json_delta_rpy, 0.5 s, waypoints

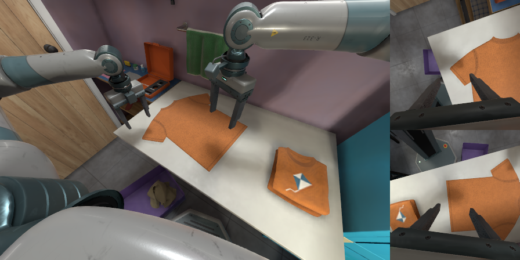R 480 36 240, 0 0 -100, 61 80 0, 91. L 447 402 140, 0 0 -100, 91 -41 0, 91. Base. Head 18 50. Camera 128 26 570, 61 20 -77, 31 -95 0

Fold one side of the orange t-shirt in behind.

{"right": {"position": {"x": -29.8, "y": 3.7, "z": -57.4}, "rotation": {"roll": 0.2, "pitch": 0.2, "yaw": -27.1}, "grip": 0.56}, "left": {"position": {"x": -0.3, "y": -0.2, "z": -22.9}, "rotation": {"roll": -0.2, "pitch": 0.3, "yaw": 0.0}, "grip": 0.56}, "base": {"forward": 0.1, "left": 0.0, "turn_left": 0.0}}
